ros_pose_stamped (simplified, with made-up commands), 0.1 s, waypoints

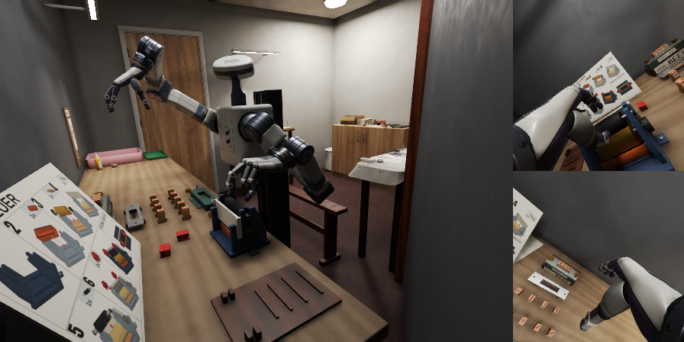R 515 72 383, 0 0 -100, 100 0 0, 96, tips 15 -12 123, 21 106 124, 4 106 125, -13 107 122, -28 104 102. L 309 490 133, 61 2 -79, -79 0 -61, 47, tips 15 -16 124, 23 -77 126, 6 -77 125, -10 -40 62, -22 -40 55. Base. Camera 584 1089 370, -47 -84 -26, -86 50 -6
right_pose: {position: {x: 0.5155, y: 0.0721, z: 0.3826}, orientation: {x: -0.707, y: -0.707, z: 0.000, w: 0.000}}
right_gripper: {position: 0.0960}
right_thumb: {thumb_x: 0.0150, thumb_y: -0.0120, thumb_z: 0.1231}
right_index: {index_x: 0.0211, index_y: 0.1056, index_z: 0.1242}
right_middle: {middle_x: 0.0040, middle_y: 0.1063, middle_z: 0.1253}
right_ring: {ring_x: -0.0125, ring_y: 0.1067, ring_z: 0.1216}
right_little: {little_x: -0.0281, little_y: 0.1044, little_z: 0.1022}
left_pose: {position: {x: 0.3087, y: 0.4900, z: 0.1330}, orientation: {x: -0.670, y: 0.668, z: -0.223, w: 0.235}}
left_gripper: {position: 0.0467}
left_thumb: {thumb_x: 0.0150, thumb_y: -0.0156, thumb_z: 0.1243}
left_index: {index_x: 0.0234, index_y: -0.0774, index_z: 0.1256}
left_middle: {middle_x: 0.0064, middle_y: -0.0774, middle_z: 0.1255}
left_ring: {ring_x: -0.0101, ring_y: -0.0403, ring_z: 0.0616}
left_little: {little_x: -0.0220, little_y: -0.0398, little_z: 0.0553}
base: {forward: 0.0000, left: 0.0000, turn_left: 0.000}

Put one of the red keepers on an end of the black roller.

right_pose: {position: {x: 0.5157, y: 0.0721, z: 0.3825}, orientation: {x: -0.707, y: -0.707, z: 0.000, w: 0.000}}
left_pose: {position: {x: 0.3040, y: 0.4890, z: 0.1721}, orientation: {x: -0.670, y: 0.668, z: -0.223, w: 0.235}}
left_gripper: {position: 0.0462}
left_thumb: {thumb_x: 0.0150, thumb_y: -0.0166, thumb_z: 0.1243}
left_index: {index_x: 0.0238, index_y: -0.0777, index_z: 0.1256}
left_middle: {middle_x: 0.0065, middle_y: -0.0778, middle_z: 0.1255}
left_ring: {ring_x: -0.0099, ring_y: -0.0395, ring_z: 0.0650}
left_little: {little_x: -0.0210, little_y: -0.0388, little_z: 0.0593}
